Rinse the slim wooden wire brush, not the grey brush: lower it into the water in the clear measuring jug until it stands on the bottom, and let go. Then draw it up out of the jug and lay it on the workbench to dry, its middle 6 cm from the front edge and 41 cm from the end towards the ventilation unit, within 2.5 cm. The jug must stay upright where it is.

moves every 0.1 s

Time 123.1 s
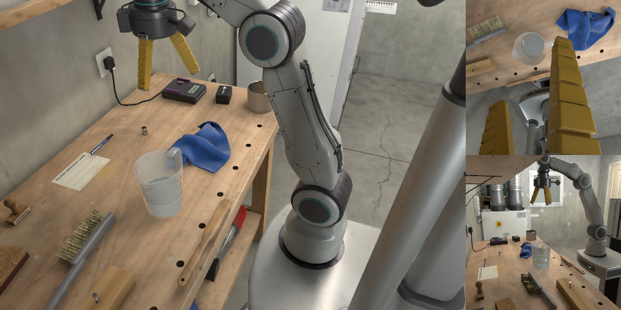C540 R462585419500600500537500593101e515553392

R500500501500500500460
R501504496500499500460
R503511489500498500460
R505520480500497500500
R507527472500496500500
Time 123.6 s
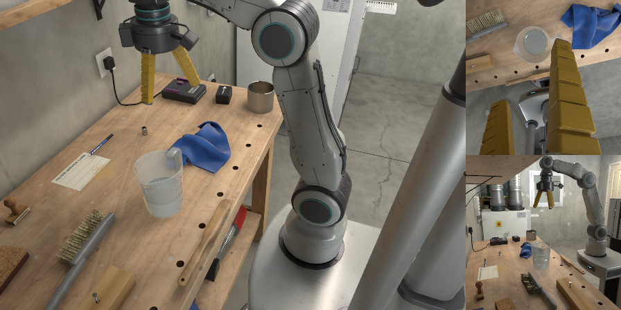C540 R463592413500600500534500594094e520550388

R508532467500494500460
R509535465500493500465
R509536464500492500500
R509536463500491500500
R509536463500491500500
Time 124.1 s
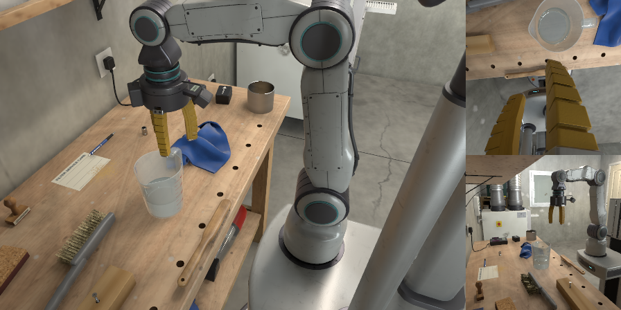C540 R468611393500600500519500598057e532547380

R509536464500491500500
R508537465500490500500
R508538465500489500500
R508539466500490500500
R508539467500490500500
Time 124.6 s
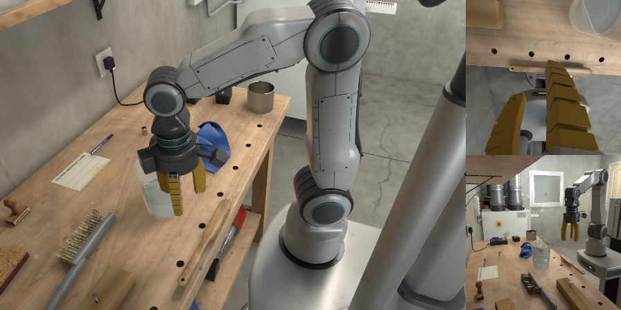C540 R472630375500600500503500600057e534546376

R507540468500489500500
R506542469500490500500
R505542474500491500500
R504541480500493501500
R502535488500496501500
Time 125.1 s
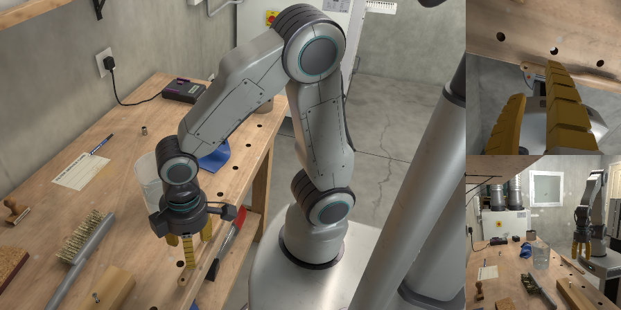C540 R476655358500600500485500599057e524548372

R501527495500498500500
R500516500
R499506501
hold
R500500501
hold
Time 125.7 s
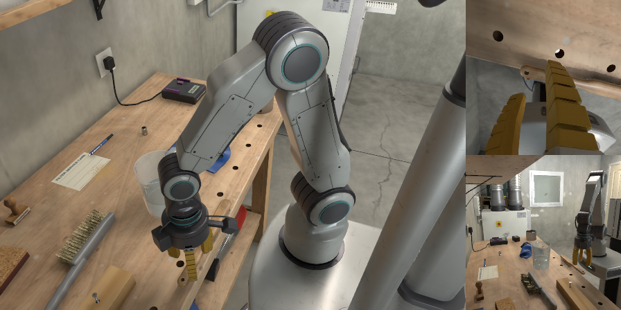C540 R476661357500600500484500599057e519550369

R499505502
R498512502
R498518501
R499521501
R500520501
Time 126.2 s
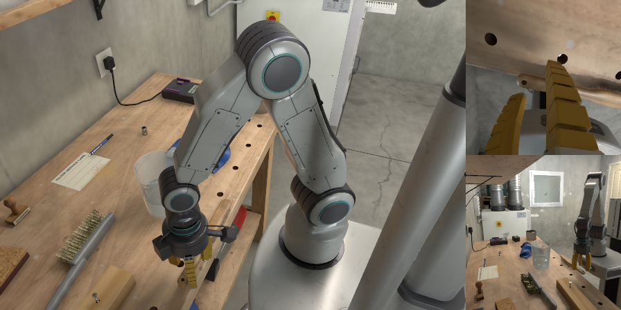C540 R476669358501600500484500599057e512553368

R500515501
R500509501
hold
hold
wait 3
R500500502
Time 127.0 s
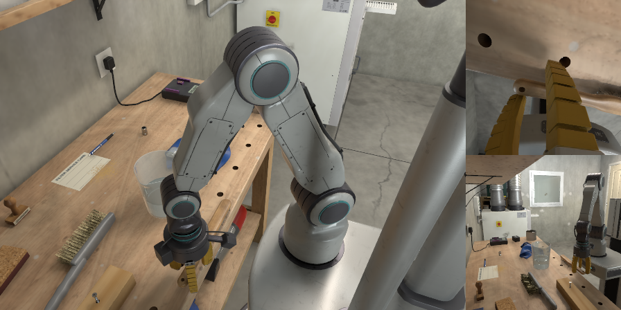C540 R476672358500600500484500599057e509554367

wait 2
R500500501500500500460
R500500501500500500460
R500500501500500500460
hold
R500500501500500500460
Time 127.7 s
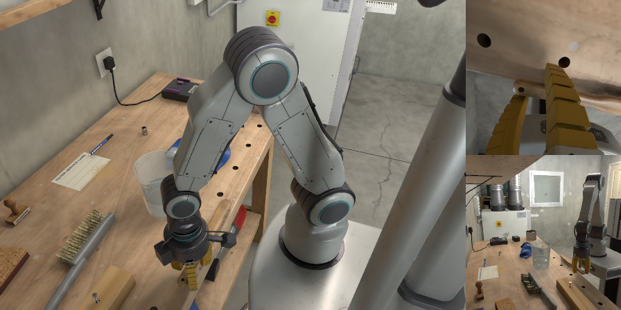C540 R476672358500600500484500599044e508554367

R500500501500500500460
R500500501500500500464
hold
hold
R500500502
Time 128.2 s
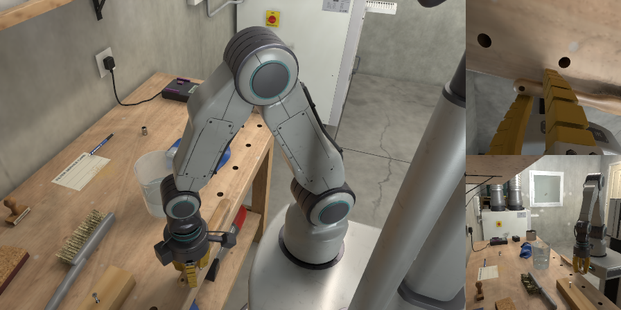C540 R476672358500600500484500599031e508554367

hold
hold
R500498501
R500490501
R499478501500501501500
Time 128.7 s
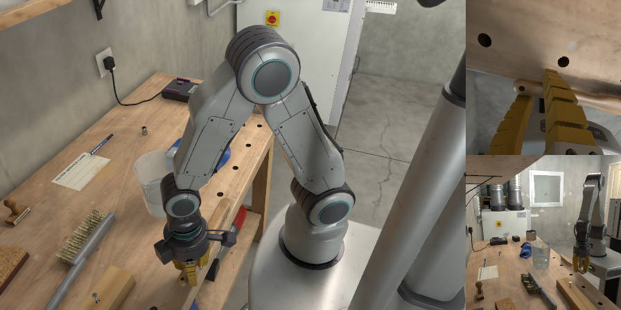C540 R476671358500600500484500599031e510554367

R497465504499503503500
R495456509499506505500
R492451514498510507500
R489450517497514510500
R487451520497516512500
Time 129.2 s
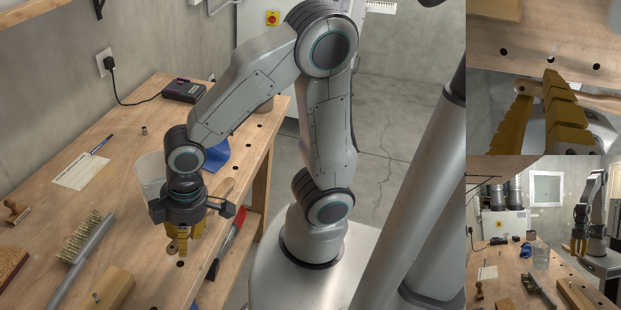C540 R472647362488599498499502600031e532547374

R486452523497516513500
R485453525496516514500
R485454526496517515500
R484455527496517516500
R484455528497516516500
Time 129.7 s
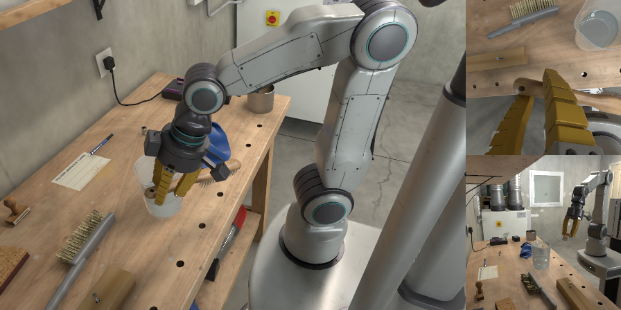C540 R464621373461592499528514595031e552546377

R483457529497516515500
R483460529496517515500
R483463529496517515500
R483465530496517515500
R482468531495517515500
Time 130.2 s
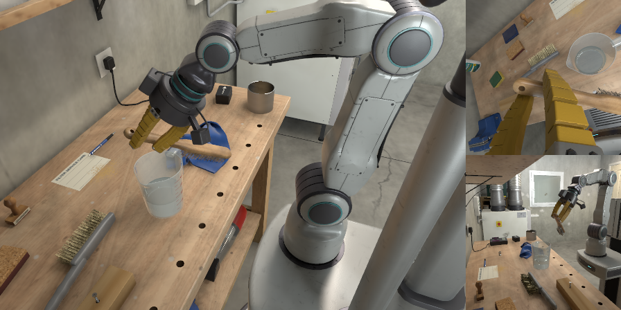C540 R455600387437577507549533581031e559547375

R482472532495517515500
R482475533494517515500
R481479533493516514500
R480483534493516514500
R480487535492516514500
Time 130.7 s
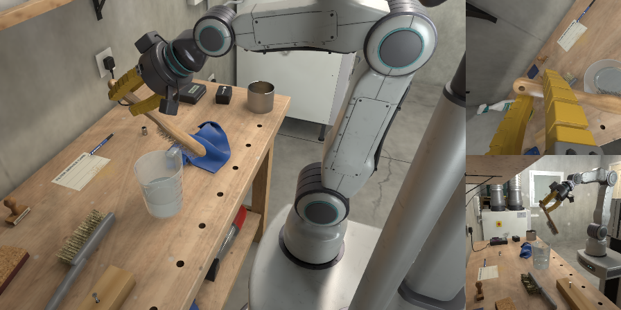C540 R445587402422560521559557558031e556547373

R481491535492515514500
R482495534492514513500
R485499530493512511500
R488501523494508508500
R494502513497504504500
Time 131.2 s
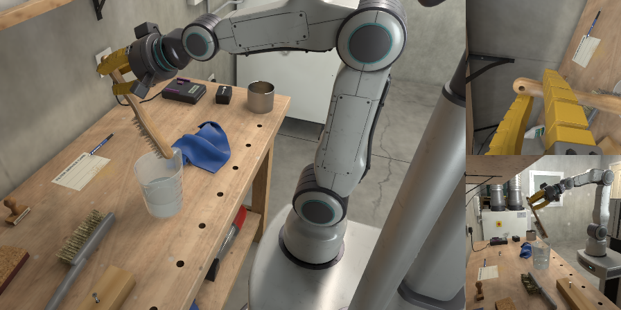C540 R436584418417545532555576535031e548546375

hold
R501500502500500500500
R500500501
hold
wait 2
R500501501
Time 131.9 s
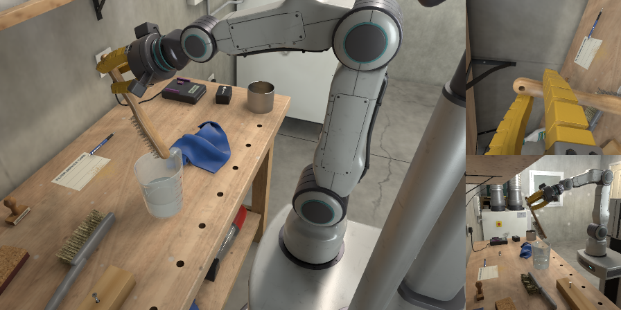C540 R436585419417545532554577533031e547546375

hold
hold
hold
R500510501
R499522501
R499535501499500500500
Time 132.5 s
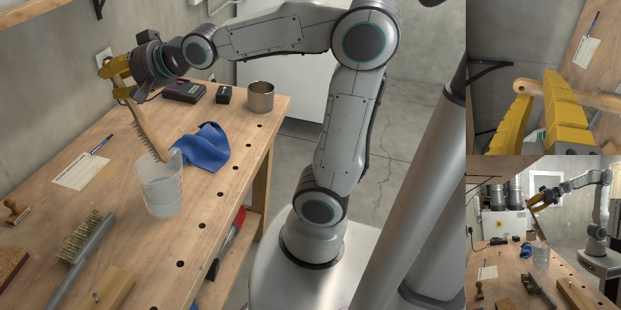C540 R435589419417545532554577534031e546546376

R500544500
R501550500499500499500
R501552500499500498500
R500548501498500497500
R498542502498500495500
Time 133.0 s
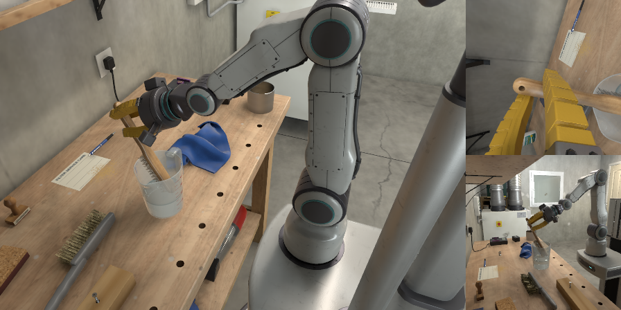C540 R436615418417546532556577532031e535546380

R496532503498500494500
R494522503498500494500
R495515503498500495500
R496511503498500496500
R498506502
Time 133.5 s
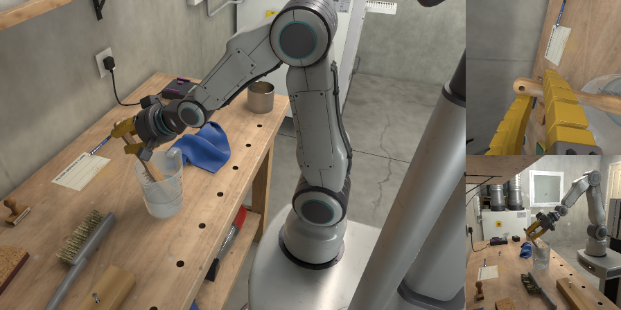C540 R433627419422555530562572530031e526548384

hold
hold
hold
hold
hold
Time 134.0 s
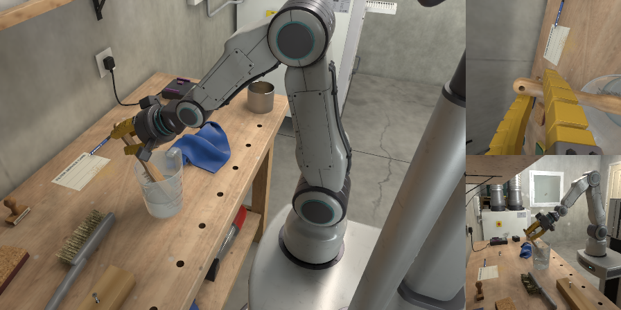C540 R433628420423556530563572529031e525548384

R501500501
hold
hold
hold
R500500501500500500540
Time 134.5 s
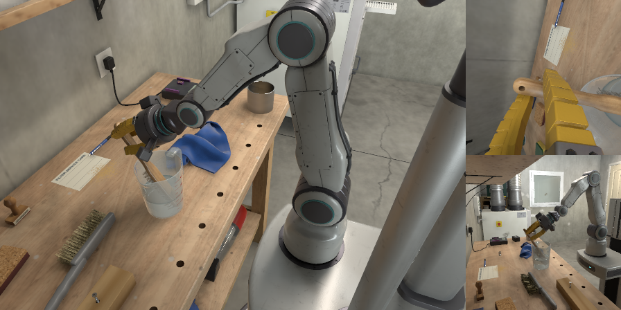C540 R433628420422555530563572529031e525548384

R500500501500500500540
R500500501500500500540
R500500501500500500540
R500500501500500500540
R500500501500500500540
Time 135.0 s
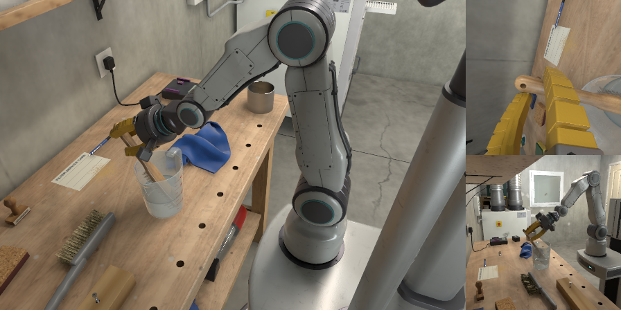C540 R433628420422555530563572529039e525548384

R500500500499500500540
hold
R500500501500500500500
hold
hold
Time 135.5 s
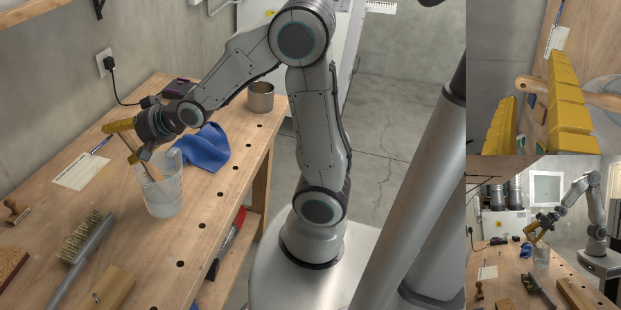C540 R433628420422555530563572529083e525548384

hold
hold
hold
R499501501500500500460
R499501502500500500460
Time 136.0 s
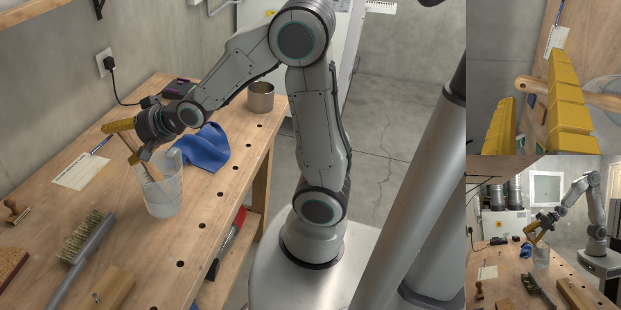C540 R433628420422555530563572529083e525548384

R499501503500500499460
R499501503
hold
R500501501500500500460
R500500501500500500460
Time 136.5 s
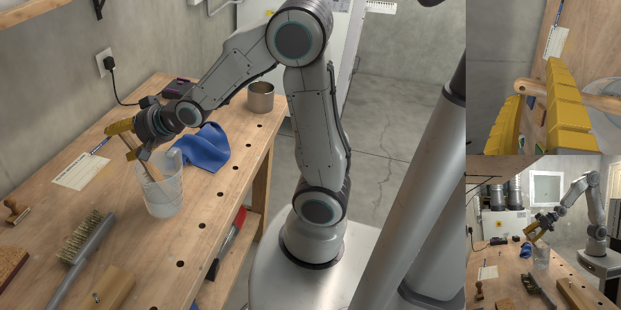C540 R433628420423556530563572529061e525549384

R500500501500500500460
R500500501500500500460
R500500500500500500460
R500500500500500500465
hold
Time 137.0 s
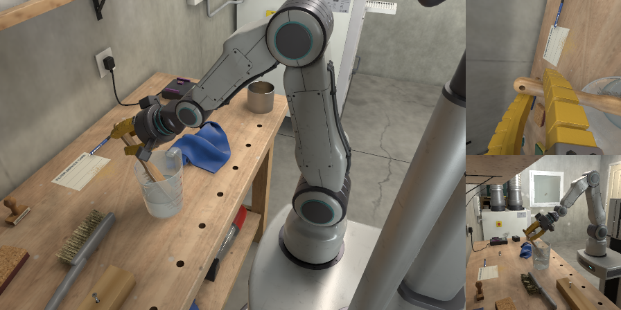C540 R433628420423556530563572529033e525549384

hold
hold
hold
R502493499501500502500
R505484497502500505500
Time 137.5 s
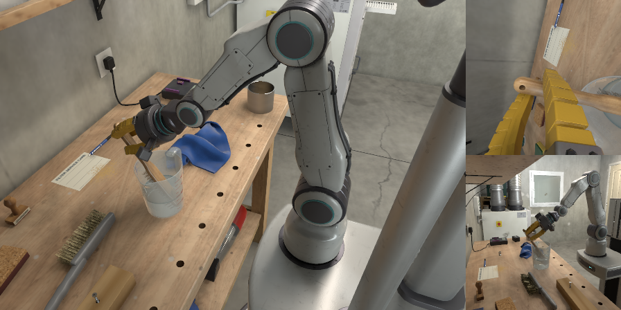C540 R433627420422555531563572530031e526548384

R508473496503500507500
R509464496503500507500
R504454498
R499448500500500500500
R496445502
